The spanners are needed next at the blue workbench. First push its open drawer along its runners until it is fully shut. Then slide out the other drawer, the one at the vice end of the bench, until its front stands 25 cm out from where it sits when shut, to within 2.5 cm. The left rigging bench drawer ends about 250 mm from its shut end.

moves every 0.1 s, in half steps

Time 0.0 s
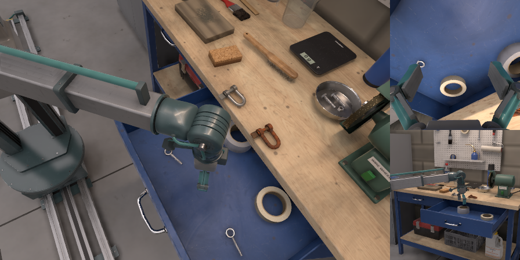C560 R521658310507600503517496598096e493604317

R500500500500500500494
R493496496498494493500
R485490490497486482484
R471484482493474471500
R459478474490464461477
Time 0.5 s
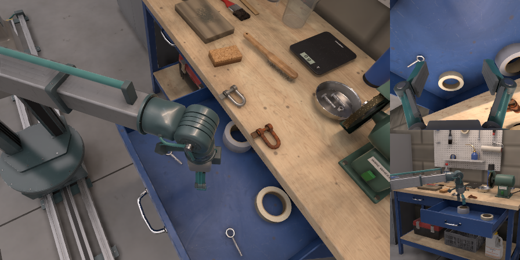C560 R519657308515599502510497599081e487603316

R448476468486458457500
R443476466481454454486
R439478463477452455500
R436480461473452457480
R432484460470452460500
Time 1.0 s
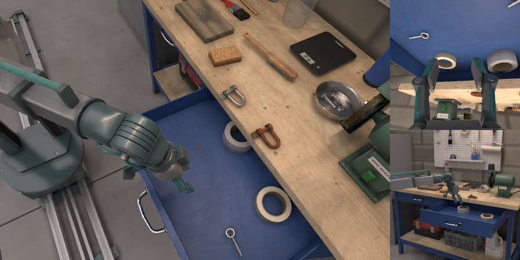C560 R506652301546589499476514596045e460604313

R429488457468450463480
R425494456464450465500
R423498455460450470478
R421506454457452473500
R420512453455452476481
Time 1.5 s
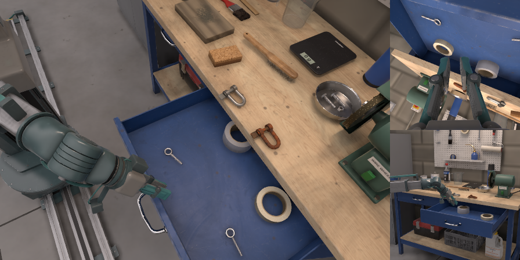C560 R491651292566575497452545576014e435609307

R420522453454452481500
R420528456451452484490
R422538457449452487500
R425546456448454491500
R429556460447454493500
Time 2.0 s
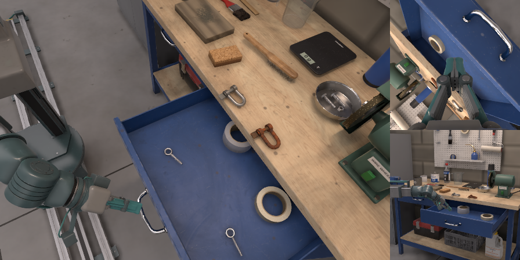C560 R475658282574567496439570537000e415619301

R435564463447454495500
R443574469446454497500
R450582472446454500500
R464588481446456503500
R478592489448458504500
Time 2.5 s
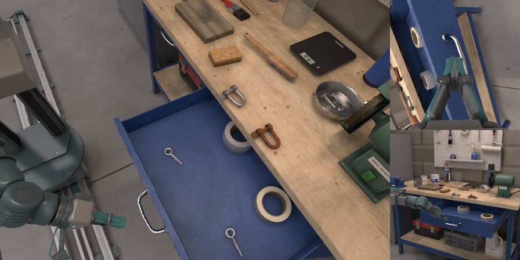C560 R464674277577564496436576489000e403633296

R491586498456464503500
R503576503467472502500
R506556505479482501500
R506532505
hold
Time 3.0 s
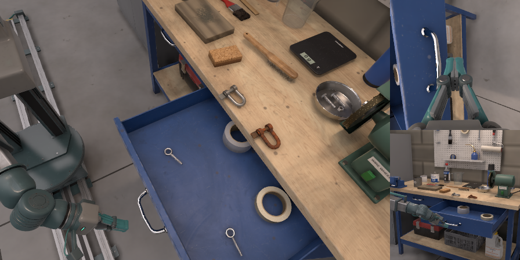C560 R465686277577564496439571465000e403645296

hold
hold
R524498512
R546498522
R560496531499502502500
R560498531
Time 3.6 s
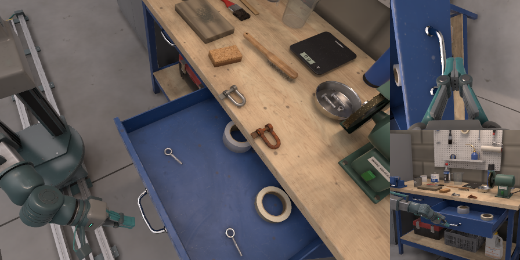C560 R470686280577564496439571464000e408645299

R553498530500502500500
R553500530501500498500
R565502537503500497500
R581504546504500495500
R599504555504500495500
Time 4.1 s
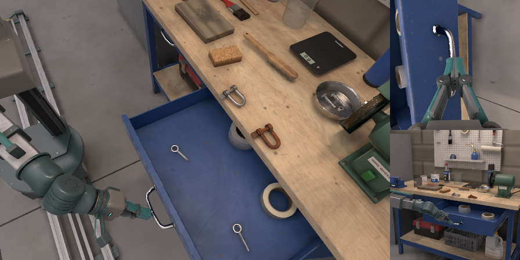C560 R481685286577564495439571465000e418645304

R613504564505498494500
R621504570505498494500
R625504571504498493500
R627504572504500493500
R627504572504500493500
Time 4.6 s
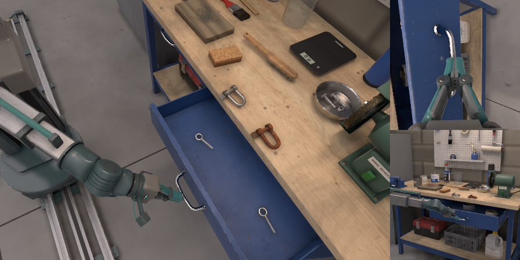C560 R504686299580560497442575467000e437647313

R627504572505500494500
R627504572505500494500
R627504572505500494500
R627504572505500494500
R625504571505498494500
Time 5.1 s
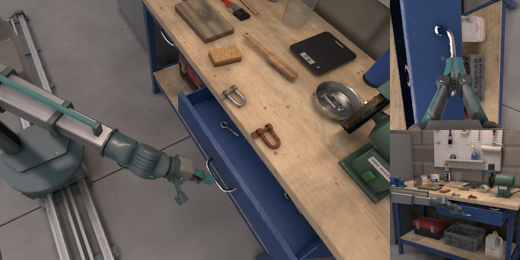C560 R526686312582557498445578469000e459649324

R622504569504498493500
R615504565
R606504560503500497500
R592504552
R578504543501500498500
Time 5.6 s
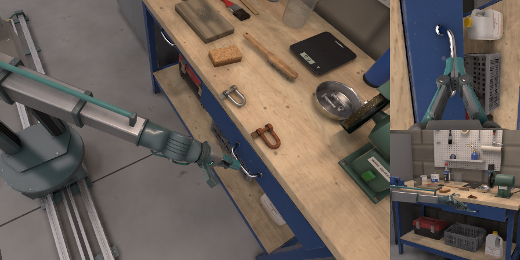C560 R550686326584554500448580470000e478651333

R562504535
R550504528
R538504520
R530504517
R525502513
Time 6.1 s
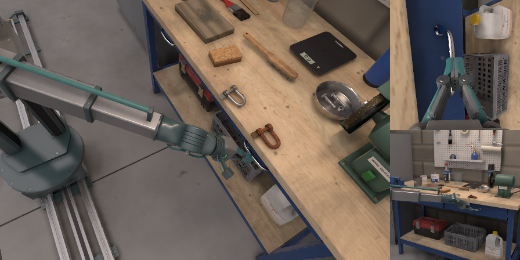C560 R560686332584554500449581470000e488652338

R520500511
R518502510
hold
hold
hold
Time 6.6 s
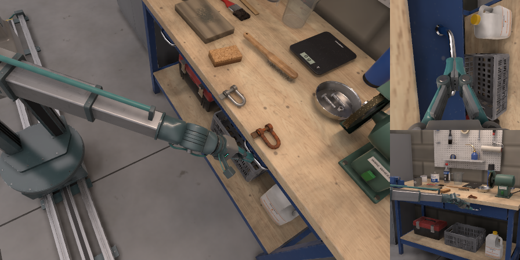C560 R560686332584554500448580470000e488651338

R484500510504498498500
R451496519507494501510
R412494544512486504506
R386488567515480507517
R382488600516474508500
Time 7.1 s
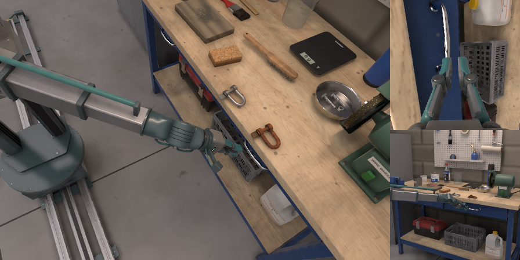C560 R547685340582556510448581471011e479650340

R390490622515474510521
R402492636515476510500
R411492644515476510508
R421494650515476510500
R430496649514476509500
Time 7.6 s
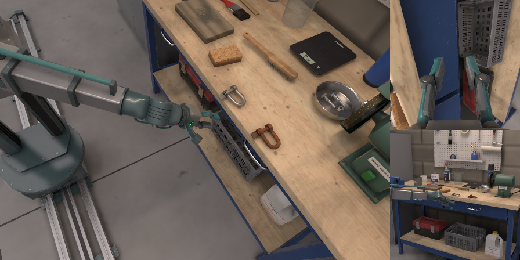C560 R528683368575559529448580471034e462646354

R443498637514478509500
R456498617512480507500
R474500577
hold
R497500513
